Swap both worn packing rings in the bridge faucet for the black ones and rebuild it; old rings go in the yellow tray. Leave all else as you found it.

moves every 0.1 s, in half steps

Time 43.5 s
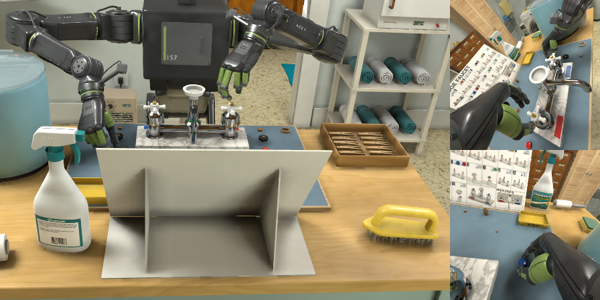C530 R441678551545589493484500401005t515533624i516562625m507545562r490542556l478542551e364627628 L516643573500600500561500579036t515479624i524428625m506428625r490460566l479461559e587627631

Rt501505499i501495499
R501500502t500499500i500499500
Rt500498500i500502500
Rt500496500i500504500
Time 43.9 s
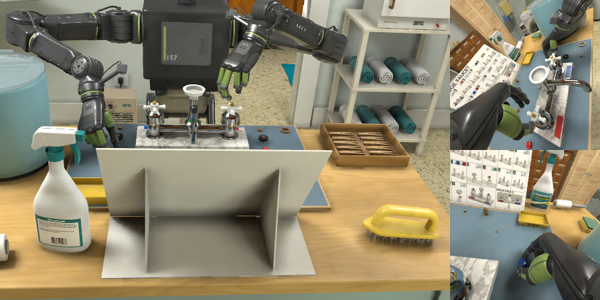C530 R441678551545589493484500401008t515532624i516563625m507545562r490542556l478542551e364627628 L516643573500600500561500579036t515479624i524428625m506428625r490460566l479461559e587627631

R501498502t500488500i500511500m500500502r500499502l500499501
R501494502t500487500i500511500m500499506r500499506l501498505
R501484502t500491500i499507500m500500507r500500505l500499503
R501472504498498501500m500500506r500499503l501498506
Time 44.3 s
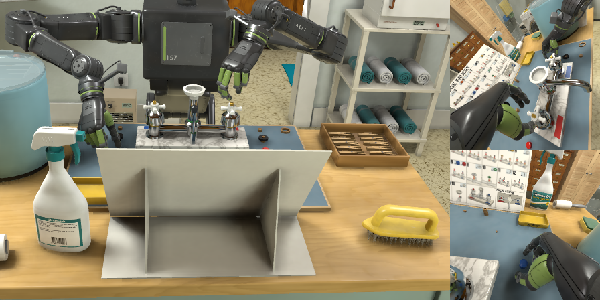C530 R441677551545589493484500401025t515520624i516574625m507545567r490541561l478540554e364627628 L516643573500600500561500579036t515479624i524428625m506428625r490460566l479461559e587627631

R503462501496486508500m500500505r500500502
R504456501496474512500m500499504r500500502
R505448502494466515500m499499504r500500502
R506440504494464515500r500500502l500500502
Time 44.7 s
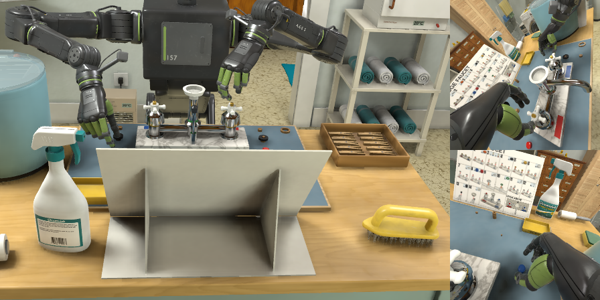C530 R441668551539592497501496400025t515519624i515574625m507544573r490541563l478539558e364623628 L516643573500600500561500579036t515479624i524428625m506428625r490460566l479461559e587627631

R509432508495466516500r500500502
R514426510493466517500r500500502
R520422514493466515500r500500502e517464494
R528424520494466515500
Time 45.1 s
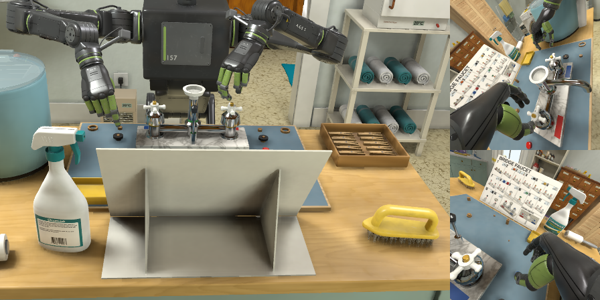C530 R444653553528596501526493404025t515519624i515574625m506544574r490541565l478539560e366617627 L516643573500600500561500579036t515479624i524428625m506428625r490460566l479461559e587627631

R537430528495466516500
R546440535495464516500
R552458541494464515500
R555476544494466515500
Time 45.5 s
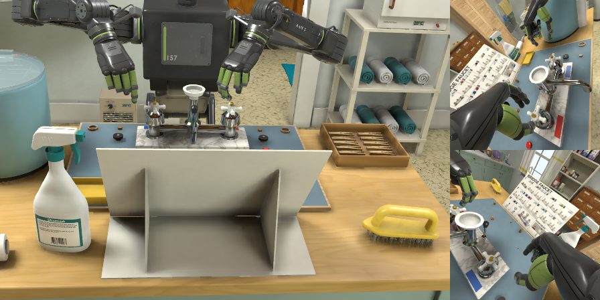C530 R452641560516599503551494414025t515519624i515574625m506544574r490541566l478539560e372611624 L516643573500600500561500579036t515479624i524428625m506428625r490460566l479461559e587627631

R555494543494466515500
R553504537494466515500
R545510531494466515500
R534512526494468515500
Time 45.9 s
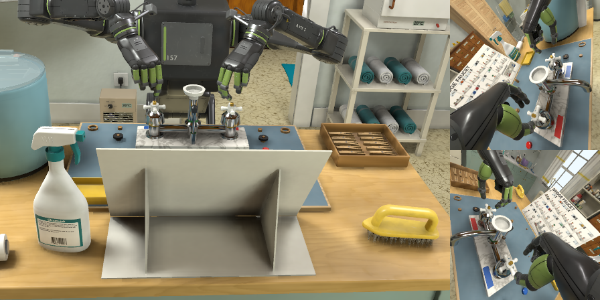C530 R462641567506600502569497428025t515519624i515574625m506544574r490541566l478539560e378609620 L516643573500600500561500579036t515479624i524428625m506428625r490460566l479461559e587627631

R518508517497480510500
hold
hold
hold
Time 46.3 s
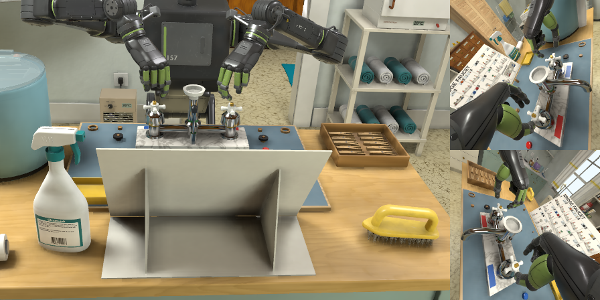C530 R465643570500600500578500437025t515519624i515574625m506544574r490541566l478539560e379609619 L516643573500600500561500579036t515479624i524428625m506428625r490460566l479461559e587627631

Lt500501500i500498500m500501500
R501498502 Lt500508501i499490502m499509496
Lt500519502i496478502m499521480
Lt500526500i494475500m500527461
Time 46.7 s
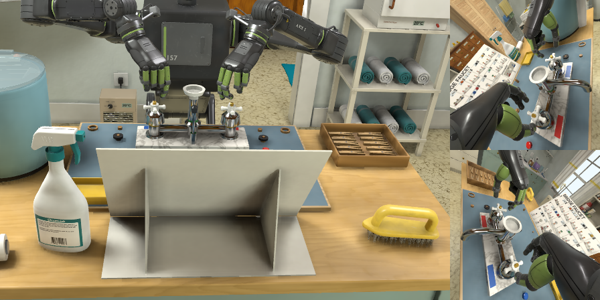C530 R465643570500600500577500437025t515519624i515574625m506544574r490541566l478539560e379609619 L516643573500600500561500579044t515487626i523417627m505438619r490460566l479461559e587627631

Lt500526497i493478496m501519456
Li495487496
Lm501502489
Lm500500496
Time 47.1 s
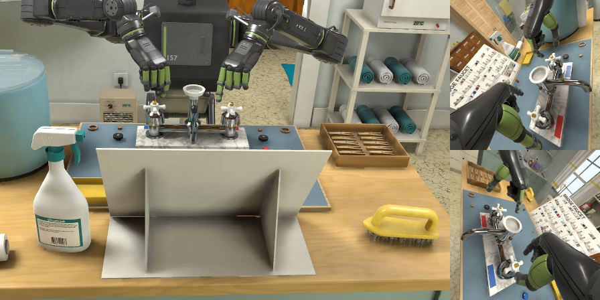C530 R465643570500600500577500437025t515519624i515574625m506544574r490541566l478539560e379609619 L516643573500600500561500579070t515511623i516396624m506457577r490460566l479461559e587627631

hold
hold
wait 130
R499518503498498501500t500502500i500498500e496502501 L499518503500502500500t500488502i499512502
R499536503498494501500t500506499i500494499m500500498r500500499l501500499 L501536502t500483502i499518502
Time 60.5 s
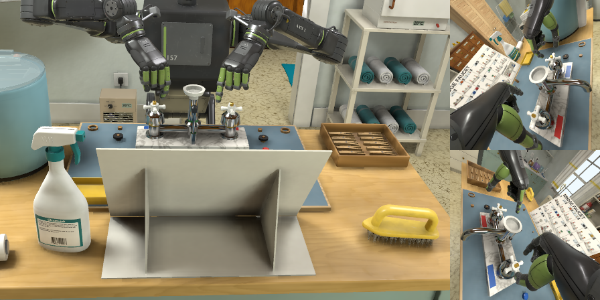C530 R465644570500600500578500437024t515520624i515574625m506544574r490541566l478539560e379609619 L516645573500600500562500579069t515511623i515397624m506457574r490460566l479461559e587628631

R499538503500492500500t500503500i500497500m501500500r500499500 L501540502500502500500i500516501
R501532502500494500500t500499500i500501500l501500500 L499532503500504500500t500489500i500512500
R501522502500494500500i500502500m500500501r500500501 L501522502t500490500i500511500
R501514502500494500500 L501514502t500489499i500512500
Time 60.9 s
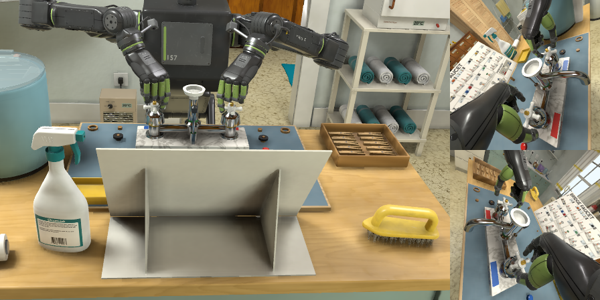C530 R465652570500600500581500441022t515521624i515573625m507544574r490540566l479539560e378612618 L516652573500600501563500577041t515493625i515416625m506457574r490460566l479461559e588632632

Lt500489500i500510500
Lt500491500i500505500
R499498503 Lt500499500i500504500
Lt501488498i502516497m500500498r500499498l500499499
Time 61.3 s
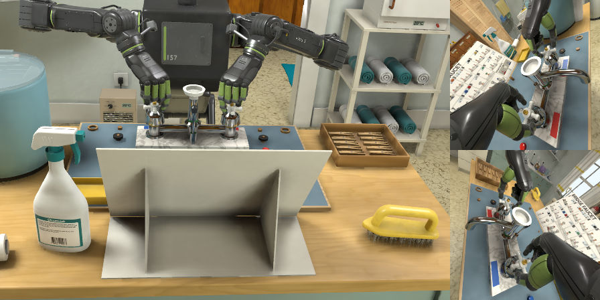C530 R465653570500600500582500442023t515520624i515573625m506544574r490540566l479539560e378613618 L516653573500600500563500577026t515482625i515425625m506457574r490460566l479461559e589633632

Rt500506500i500496500 Lt500493500i500507500m500500501r500499500l500500501
R501500502t500512500i500489500 L501500502t500489500i500511500m500500501r500500501l500500501
Rt500512500 Lt500491500i499500501l500500501
Rt500501500i500497500 Lt500497500i500504500
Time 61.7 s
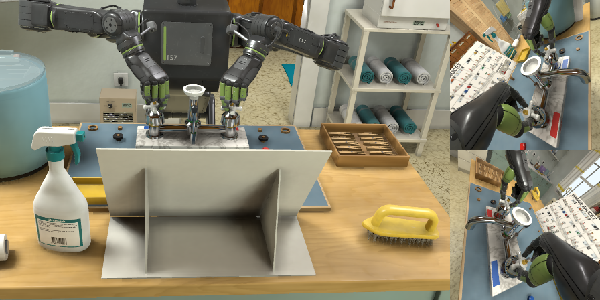C530 R465653570500600500582500442010t515529624i515565625m506543574r490540566l479539560e378613618 L516653573500600500563500577010t515472624i515436625m506457574r490460566l479461560e589633632

Rt501508498i501492498m500500499r500500498l500500499
Rt502521493i503481493m500500497r500500497l500500497 Lt501488496i503517495m500500498r500500498l500500498
Rt504533486i506469486 Lt503474490i505528488m500500497r500500497
Rt504532486i506470486m500500497r500500497l501500497 Lt504468486i506531484m500500497l501500497
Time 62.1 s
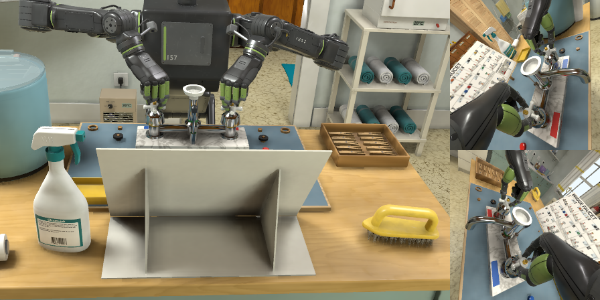C530 R465653570500600500582500442006t515532624i515563625m506544572r490540564l479539557e378613618 L516653573500600500563500577007t515470624i516439625m506457573r490460565l479461558e589633632

R501496502t503529488i505472488m500500497r500500497l501501497 L499496503t503470488i505529486m500500497r500500497
R501486502t502520493i504479492m500500497 L499486503t504470488m500500497r500500497l501499497
R499472503t501512496i502487496m500500497r500500497l500500498 L499472503t504471488i505528487m500500497r500500497
R499454504i501488496m500500497r500500497l500500498 L501454502t504473490i504525489m500500497r500500497l500500498
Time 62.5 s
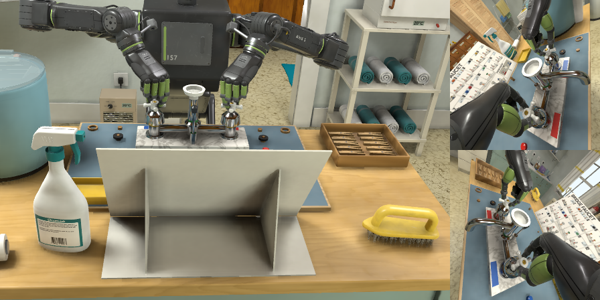C530 R465651570500600500582500442006t515532624i517563625m506544569r490540561l479540555e378612618 L516652573500600500563500577007t514470624i516440625m506456570r490460562l479460556e588632632

R496446501t501512496m500500497l500500498 L505446502t504476491i504523490m500500497r500500497l500500498
R475454494500506500500t501512497i501489497m500500497r500501497l500501498 L527454499500494500500t504478492i502522491m500500497l500500498
R447472487500516500500m500500497l500501498e476492523 L553472494499486498500t505479493i501520492m500500497r500499497l500499498
R423492478500528500500t501513496i501488496m500501498e462500532 L577492490500476500500t504480493i503519493m500500497l500499498
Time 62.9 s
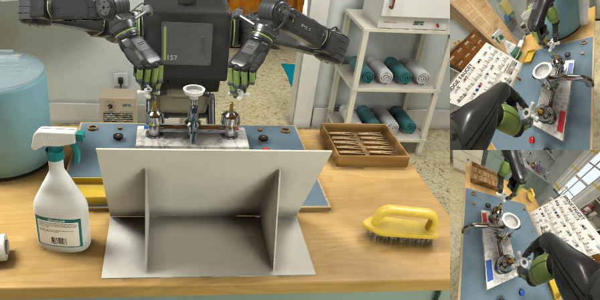C530 R459642568500600500579500438007t515532624i515563625m506544564r490541557l479541552e376610621 L521642573500600500560500580007t515470624i515439625m506456566r491460558l479460553e589628633

R411508474500536500500e457512534 L592508490500468500500t503481494i503518493
R408522472500538500500t501511496i502488496m500501499r500501499l500501499e459516533 L595520488500466500500t503482494m500499498r499499499l500499499
R410530472500538500500 L594530489500466500500l500499499
R414540472500538500500 L591540488499466498500
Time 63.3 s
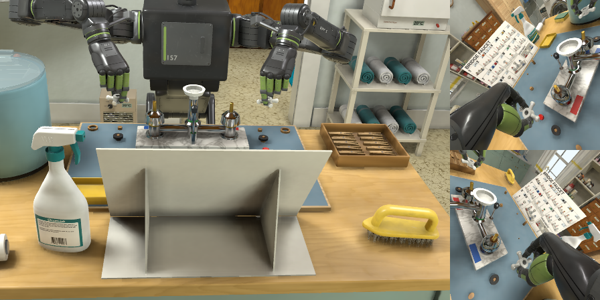C530 R442645562500600500562500421007t515531624i515563625m506545563r490541556l478541551e367613628 L539645570500600500541500591007t515470624i515439625m506456563r490459557l478459551e597631643

R419550475498540501500t501515496i502486496r499502499 L585550490499466498500t503481494i503519493r500498499e529516543
R427562479499540503500t502516495i503485495 L573562492500466500500t503480493i504520492
R440570485501536502500t502518494i503483494 L561570494498466501500
R461570490500530500500t502520493i503480492e488514508 L541570496498472501500
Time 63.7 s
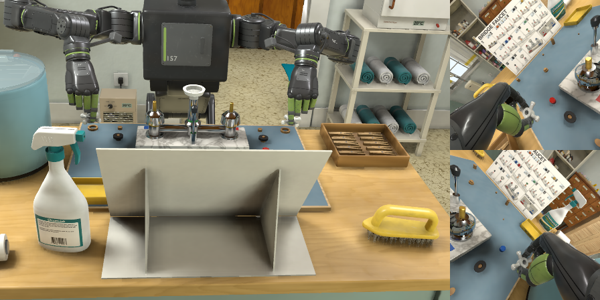C530 R425659556500600500534500406007t515532624i516563625m506545563r490543556l478542550e362619633 L558659568500600500514500599008t515470624i517439625m506455563r490457556l478458551e603636651

R479566494500522500500e494510502 L521564499500480500500
R493554498498512501500t503522492i504478491e497516497 L506554500t503478492i501522491
R498548501e499516496 L503548501i502522491
R501536502t503523491e501512496 L501538502t504478492
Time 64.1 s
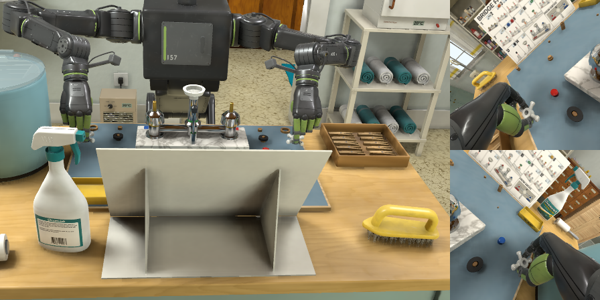C530 R422672555500600499523499403007t515532624i516562625m506545563r490543556l478542550e361622633 L561672568500600500505500600007t515470624i515439625m506455563r490457556l478458551e604639654

R499528503i503478491 L499528503
R499520503 L499520503
R499514503t503524491i504476490 L501512502
R501506502 L501506502500498500500
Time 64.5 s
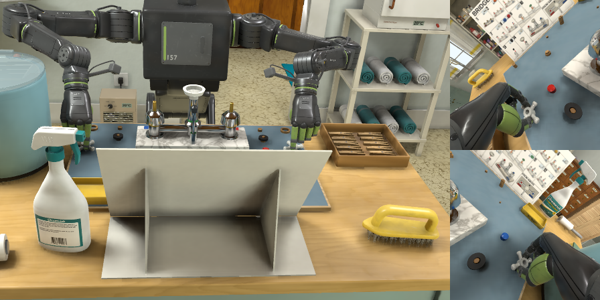C530 R422677555500600499524499403006t515532624i516562625m506545563r490543556l478542550e360624632 L561677568500600500505500600007t515469624i521439625m506455563r490457556l478458551e604641655

hold
Rt505526489i498475488 Lt506479493
Rt508527489i496474488
Rt507521493i497476489 Lt505484495i498518493
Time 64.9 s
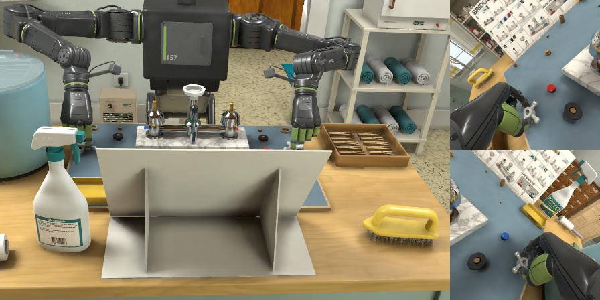C530 R422677555500600499524499403006t512532623i517562625m506545563r490543556l478542550e360624632 L561678568500600500504500600007t516469624i521439625m506455563r490457556l478458551e604641655

Rt502508498i504491497 Lt501494498i499506498
R499496503t498500499i508500500 L498494501t499501500i501499500
R501488502t498498499i507502500 L499486503t499503500i502497500
R501478502t499496500i504504501 L501478502t499504500i501495500
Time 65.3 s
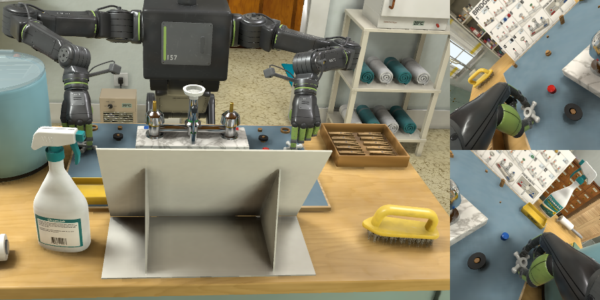C530 R422677556500600500524500403008t512531624i522562625m506545563r490543556l478542550e360623632 L560677568500600500504500600010t515471624i521437626m506455563r490457556l478458551e604641654

R501464502t502487500i500513501m500499505r500498504l500498504 L501466502t499512500i499487500m500501505r500502504l500502504
R501454502t503488501i497513501m500499506l500499503 L499454503t500510500i497488500m500502507r500501504l500501503
R506440504500498500500t503491501i495508500m500500506r500498507l501498506 L492440503500502500500t500507500i496492500m500501509r500502507l501502506
R513430506500496500500i494502500m500500506r500500504l501500502 L484430503500506500500i496498500m500500506r500500504l500501503
